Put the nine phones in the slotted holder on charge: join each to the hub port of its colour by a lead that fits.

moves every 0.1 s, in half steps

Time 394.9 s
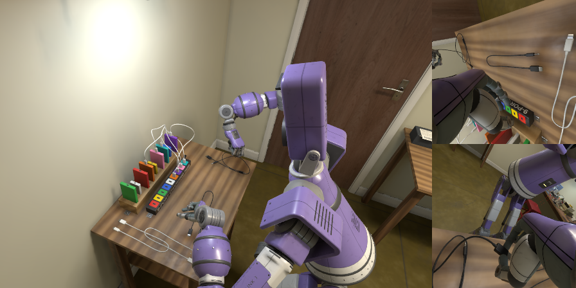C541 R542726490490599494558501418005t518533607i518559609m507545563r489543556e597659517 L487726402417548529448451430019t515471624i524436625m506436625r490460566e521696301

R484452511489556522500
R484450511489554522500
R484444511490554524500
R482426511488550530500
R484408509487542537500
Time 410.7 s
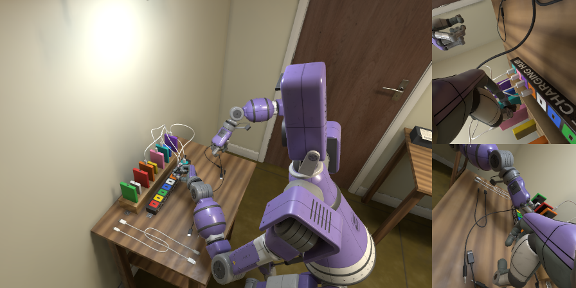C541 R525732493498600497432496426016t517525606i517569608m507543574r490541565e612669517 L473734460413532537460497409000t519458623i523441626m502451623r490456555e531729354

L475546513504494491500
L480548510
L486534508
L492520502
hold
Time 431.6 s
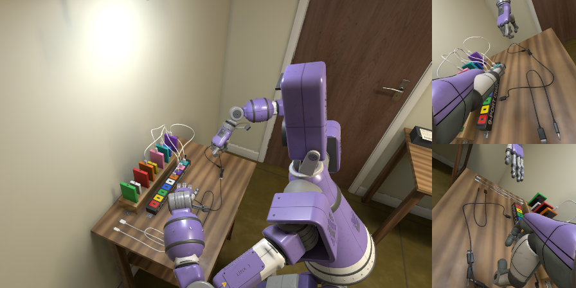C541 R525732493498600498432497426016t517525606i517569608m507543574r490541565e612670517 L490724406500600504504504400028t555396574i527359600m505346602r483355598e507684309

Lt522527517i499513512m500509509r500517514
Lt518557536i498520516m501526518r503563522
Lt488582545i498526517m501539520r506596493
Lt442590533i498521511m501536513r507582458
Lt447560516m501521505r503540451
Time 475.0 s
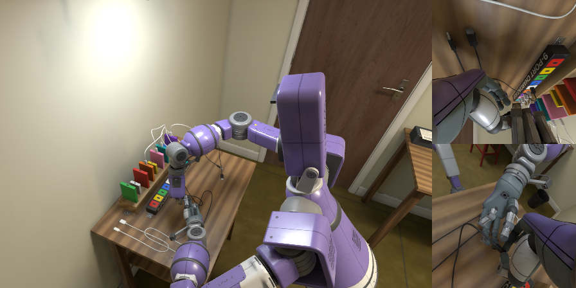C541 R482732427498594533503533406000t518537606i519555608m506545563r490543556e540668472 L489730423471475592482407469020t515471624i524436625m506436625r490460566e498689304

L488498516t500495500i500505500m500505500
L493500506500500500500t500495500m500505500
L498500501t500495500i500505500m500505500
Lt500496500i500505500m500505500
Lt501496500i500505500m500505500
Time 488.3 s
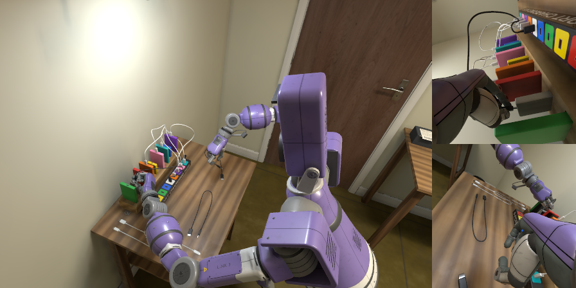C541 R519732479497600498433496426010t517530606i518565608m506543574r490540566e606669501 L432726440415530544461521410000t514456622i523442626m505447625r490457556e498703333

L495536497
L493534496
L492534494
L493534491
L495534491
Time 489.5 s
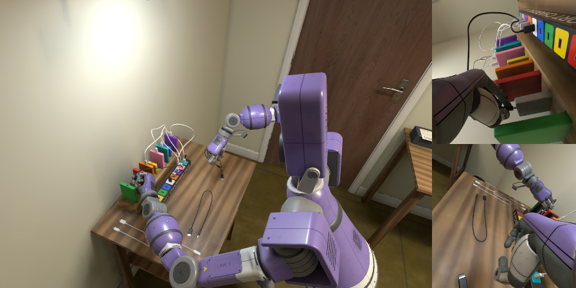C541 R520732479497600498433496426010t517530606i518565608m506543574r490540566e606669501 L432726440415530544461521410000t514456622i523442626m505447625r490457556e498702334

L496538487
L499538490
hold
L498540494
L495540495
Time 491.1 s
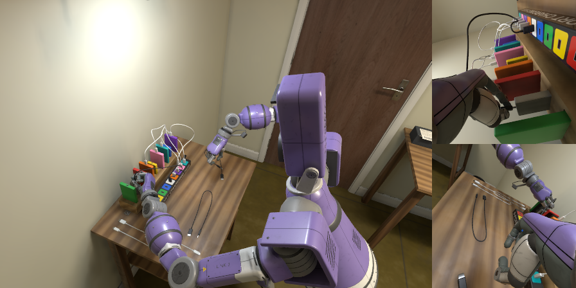C541 R519732479497600498433497426010t517530606i518565608m506543574r490540566e606669501 L432726440415532543462520410000t513456622i523441627m502447625r490457556e497702333

Lt503499499i500506497m503501498r500502506
Lt501510502i500499499m503493501r500502506
Lt500511502i500498499m501492500r500501506
Lt500512502m501492500r500501505
Lt500512502m501494500
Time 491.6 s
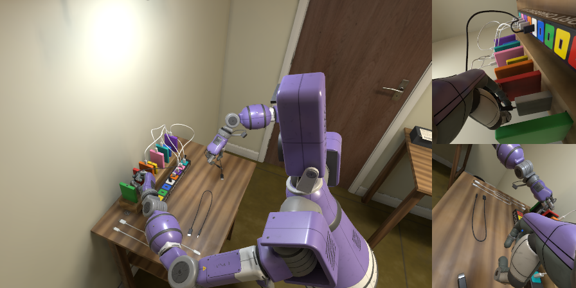C541 R519732480497600498433496426010t517530606i518565608m506543574r490540566e606669501 L432726440415532542462519409008t515462623i524439626m506439625r490460564e497702333

L496504493t500511502m501497500r500500502
Lt500511502m501501500
Lt500511502m500502500
hold
Lm500501500
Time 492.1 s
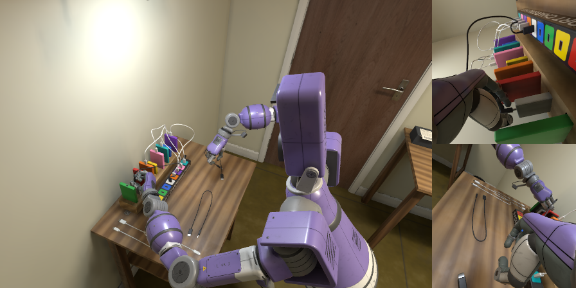C541 R519732480497600498433496426010t517530606i518565608m506543574r490540566e606669501 L433726441415532542462519409013t515467624i524439626m506438625r490460566e497702333

Lt500509501m500501500
hold
hold
L494502493486502502500
L494500493474502505500t500501501i500503500m500503500
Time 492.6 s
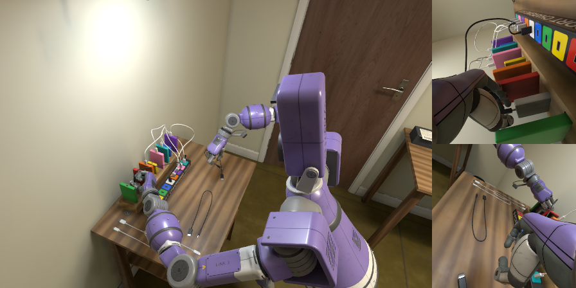C541 R519732479497600498433497426010t517530606i518565608m506543574r490540566e606669501 L433726441415534541462513409015t517469625i524439626m506439625r490460566e496701334

L492498494480502503500t499495500i500505500m500505500
L494498493490500501500t498494500i500506500m500505500
Lt498494500i500506500m500501500
Lt499494500i499501500m500499500
Lt500493497i498505498m500504498r500500499
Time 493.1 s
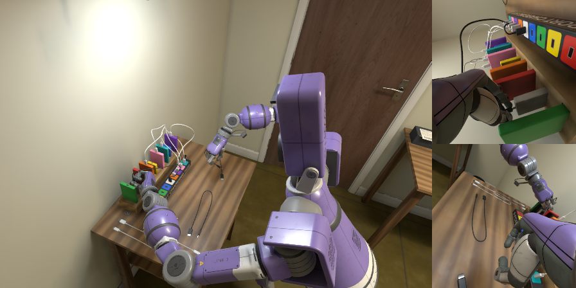C541 R519732479497600498433497426010t517530606i518565608m506543574r490540566e606669501 L432726440415536538462506408005t515462626i524442627m507441626r490460566e494695333

Lt501486494i498509496m499509496r500500497
Lt502481491i498513494m499513494
Li498513495m499511495r500500497
Lr500500497
Li497512496m499509496
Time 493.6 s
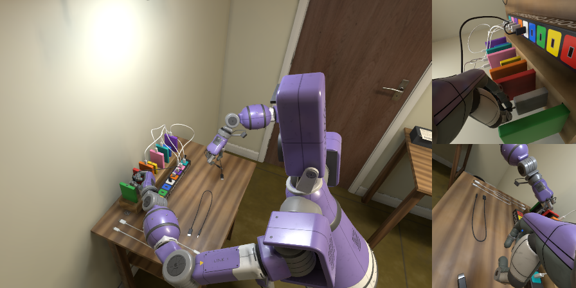C541 R519732479497600498433497426010t517530606i518565608m506543574r490540566e606669501 L432726440415536538461506408002t516461624i525443626m506444625r490460561e493695334

Lr500500497
hold
Lt502482493r500499497
Lt502478490i497514494m499512494
L499504498502500499500t505465481i495521490m499518490
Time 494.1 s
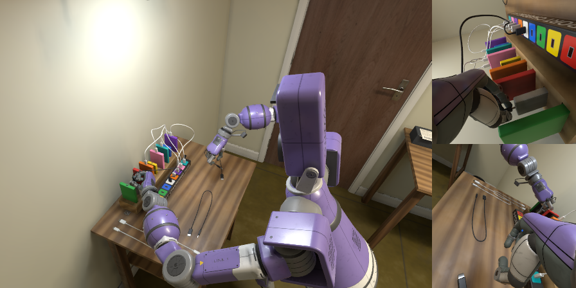C541 R519732479497600498433497426010t517530606i518565608m506543574r490540566e606669501 L432726440415536538461507408002t516461624i524443626m505444625r490459558e493695333

L499508498504500499500t506460476i495524488m499521488r500499499
L499512498506500498500r500499499
L497516497506500498500t506460475m499520488r500499499
L496518495505500496500r500499499
L496520495503500497500
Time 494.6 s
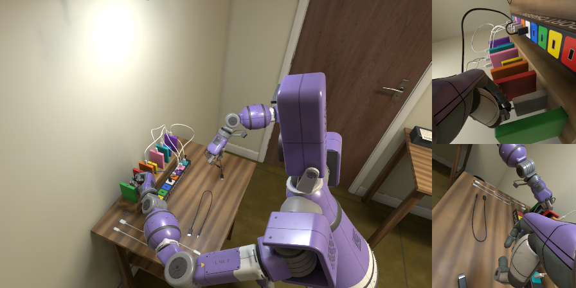C541 R519732479497600498433497426010t517530606i518565608m506543574r490540566e606669501 L432727440416535541461513409000t513458623i522443626m506445625r490457556e495697333

hold
hold
hold
hold
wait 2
L497516497t510463477
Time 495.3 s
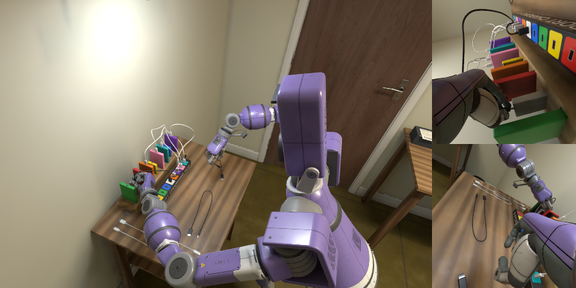C541 R519732479497600498433497426010t517530606i518565608m506543574r490540566e606669501 L432727440416535541461513409000t512457622i522443626m506444626r490457556e495698333

L498518499
hold
L499522496
hold
L497524497
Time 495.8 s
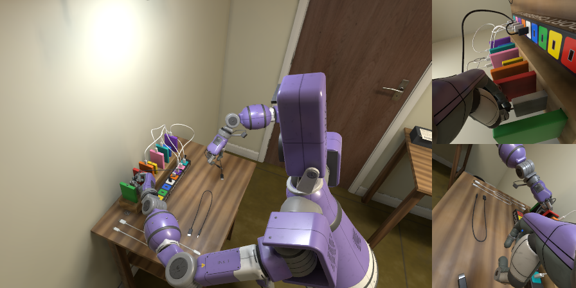C541 R519732479497600498433497426010t517530606i518565608m506543574r490540566e606669501 L432727440416534541461514409000t512458622i522443626m506444626r490457556e495698334

hold
L496524495
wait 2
L498524494t512462476i497525488m499522486
L498526492
L495528491
L493528491t510462476
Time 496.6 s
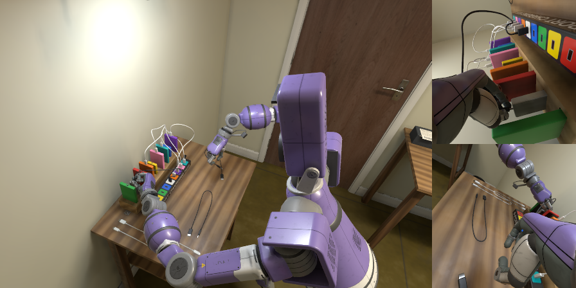C541 R519732479497600498433496426010t517530606i518565608m506543574r490540566e606669501 L432728440416534542461514409000t511457622i522443626m505444626r490457556e495698334

L497528490
L499528490
L502526491
L503526495
L501526496
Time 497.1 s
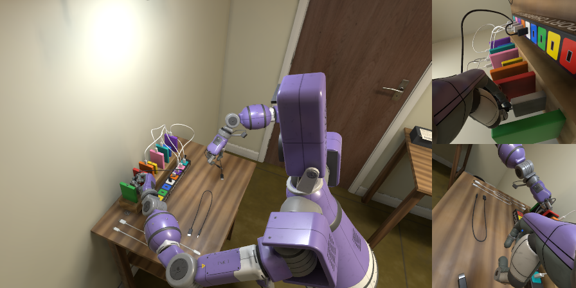C541 R519732479497600498433497426010t517530606i518565608m506543574r490540566e606669501 L432728440416534542461514409000t510457622i522443626m505444626r490457556e496699333

L498526499
L493526498
hold
hold
L498524492
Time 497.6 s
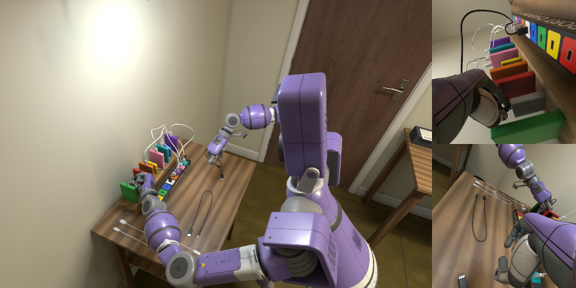C541 R519732479497600498433497426010t517530606i518565608m506543574r490540566e606669501 L432728440416534542461514409000t509456622i523443626m505445625r490457556e495699334

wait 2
L498524494
hold
Lt511465479i496524488m500520487
L499518496t510471485i497521491m500517490
L499514496t509475488i497518493m500515492
L499508498t509478490i496516493m501513493
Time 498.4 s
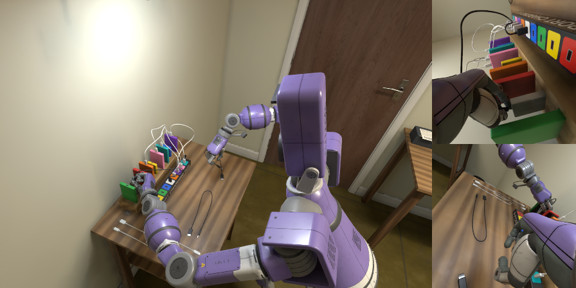C541 R519732479497600498433497426010t517530606i518565608m506543574r490540566e606669501 L432728440416534541461514409000t509456622i525443626m504445625r490457556e495698334

L499506498t507484493i497512495m501510495
L499504498t502494498i499505498m500503498
Lt499500500i501500500m499500500
Lt499501500i500499500m499499500
Lt500501500i500499500m499499500
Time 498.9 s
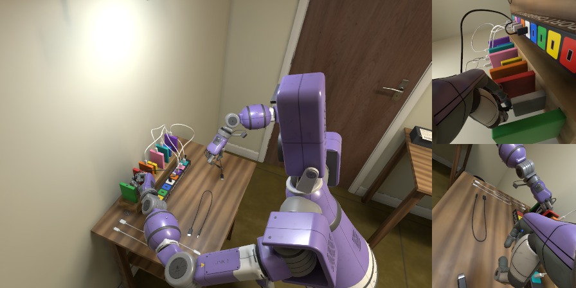C541 R519732479497600498433497426010t517530606i518565608m506543574r490540566e606669501 L432728440416535541461513409001t509458622i525441626m504443626r490457556e495698334

Lt500502499i499499499m499499499
Lt500505500i500497500m500497499
Li500497500m500497499
Lt500506501i500497500
Lt500507501i500499500m500498500
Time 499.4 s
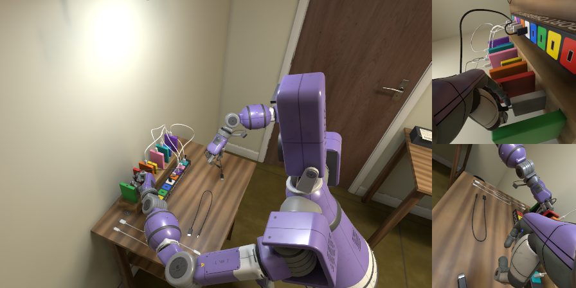C541 R519732480497600498433497426010t517530606i518565608m506543574r490540566e606669501 L432728440415535540462512409006t509459621i525437626m503439625r490457556e495698334

hold
Lt500507501i500501500
Lt499508501
hold
Lt499508501m500500501
Lt499509502
hold
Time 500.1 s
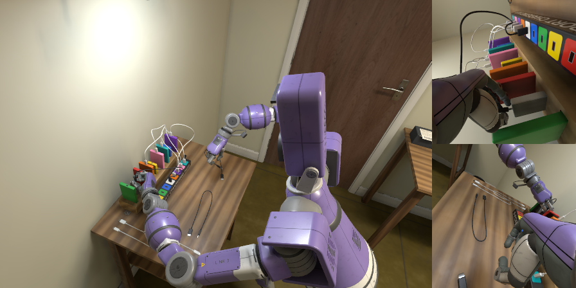C541 R519732480497600498433496426010t517530606i518565608m506543574r490540566e606669501 L432728441415535540462513408008t510461621i525437626m503439626r490457556e495699334

L499498496492502502500t498509502
L501494498484502502500t505509503i499505499m503503499r500503510
L501494498487502504500t505503503i499507499m503505499
L499498496492502502500t503500502i499507500m502505500
Lt501497501i500505500m501505500
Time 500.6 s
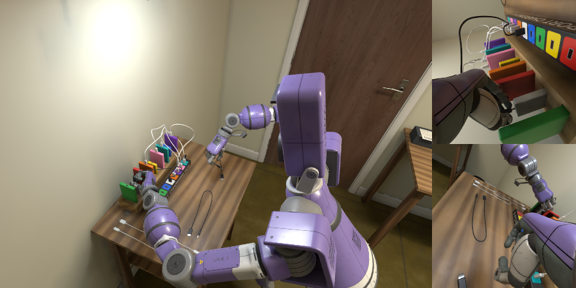C541 R519732479497600498433497426010t517530606i518565608m506543574r490540566e606669501 L432727440415536538461505408006t515465624i524443626m506443626r490460566e493694334

Lt500496500i499500500m501500500
Lt500499500i499503499m500501499
Lt501491497i499507498m499505498r500500499
Lt502485494i498511497m499509496r500500497
Lt502480492i498513496m499511495
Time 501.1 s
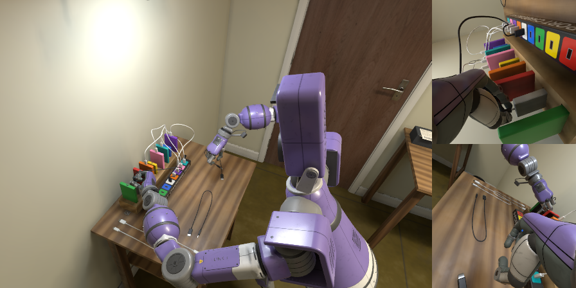C541 R519732479497600498433497426010t517530606i518565608m506543574r490540566e606669501 L432727440415536538461505408003t515462624i524444626m506445625r490460564e493693334

Lr500500497
Li497512495r500500497
Lm500510495
Lr500500497
Lt503476490i497514494m500512494r500499497
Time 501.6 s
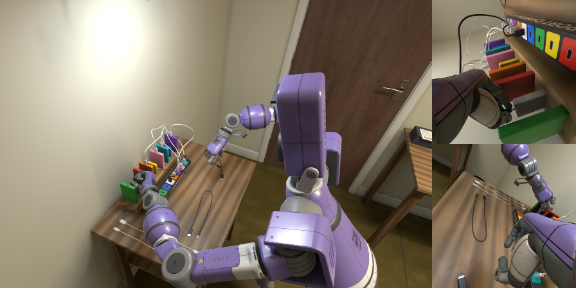C541 R519732479497600498433497426010t517530606i518565608m506543574r490540566e606669501 L432727440415537538461505408002t515462624i524445626m506446625r490460560e493693334

L499504498502500499500t505464480i496521490m499518489
L499508498504500499500t507459475i495523488m498521487r500499498
L499510498505500496500i495524488r500499498
L499512498505500496500
L497514497503498497500r500499499
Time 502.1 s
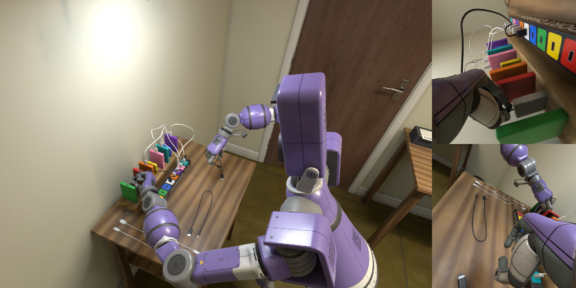C541 R519732479497600498433497426010t517530606i518565608m506543574r490540566e606669501 L433727440416536540461509409000t513460623i524445626m506447625r490458556e493695334

L496516495504498499500t508461476r500499499
L498516494
hold
hold
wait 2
L497516497
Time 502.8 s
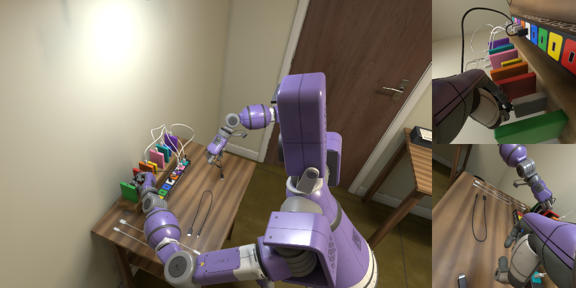C541 R519732479497600498433497426010t517530606i518565608m506543574r490540566e606669501 L433727440416536540461511409000t512459623i524445626m506446625r490457556e494697334

L498516499
hold
L497518497
L497520497
L499522496498500499500
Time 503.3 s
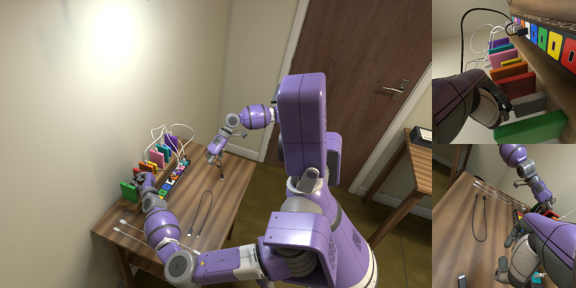C541 R519732479497600498433497426010t517530606i518565608m506543574r490540566e606669501 L432728441416536540461512409000t511459623i524445626m506447625r490457556e494697334

L499522496
hold
Lt512462477i494525488m498521487
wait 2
L499514498t512468482i495522489m498518489
L500510500t509477490i497516493m499513493
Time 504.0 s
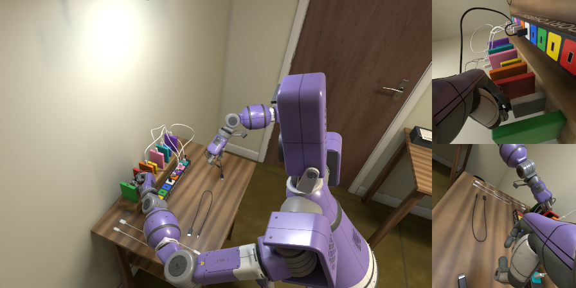C541 R519732479497600498433497426010t517530606i518565608m506543574r490540566e606669501 L432728441416536541461512409000t510458622i524445626m507447625r490457556e494697334

L500510500t503492497i499505498m499505498
Lt499500500i499499500m499500500
Lt499500499i499498500m499499499
Lt500501499i499498500m500498499
Lt501501500i499498500
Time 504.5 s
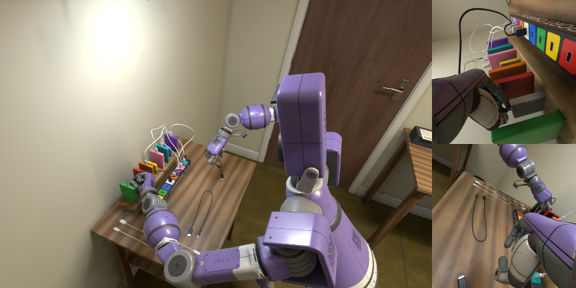C541 R519732479497600498433497426010t517530606i518565608m506543574r490540566e606669501 L432728440416536540461511409002t509460622i524442626m506445625r490457556e494697334

Lt502506501i500494500m500493500r500501502
Lt505509502i500495499m500492500r500501505
Lt507510502i500497499m501491500r500501506
Lt508513503i500501499m501489501r500501506
Lt508515503m501488502r500501505
